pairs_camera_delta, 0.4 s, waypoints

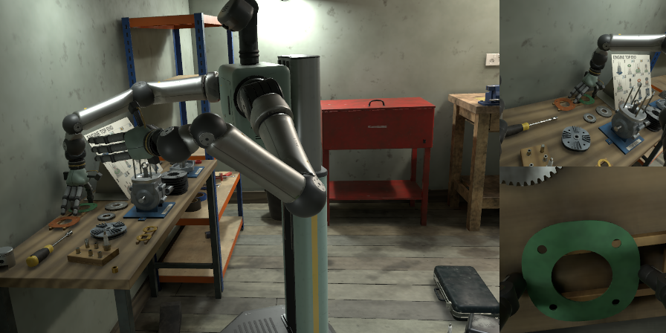R -629 147 1742, 5 97 24, -18 25 -95, 94, tips 0 -57 145, 23 91 138, 0 55 147, -23 94 136. L -309 -68 1137, -66 -10 74, 71 -39 58, 126, tips 0 76 145, 23 -74 147, 0 -74 147, -23 -74 147. Base. Camera 596, -5 -96 -27

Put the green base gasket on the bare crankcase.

R: position x=+0 y=-8 z=-3 grip=-15 thumb thumb_x=+0 thumb_y=+3 thumb_z=+0 index index_x=+0 index_y=-2 index_z=+1 middle middle_x=+0 middle_y=-5 middle_z=+0 ring ring_x=+0 ring_y=-4 ring_z=+2 | L: position x=+0 y=+0 z=+0 rotation rx=-0.1 ry=+0.0 rz=+0.0 | base forward=+0 left=+0 turn_left=+0.0
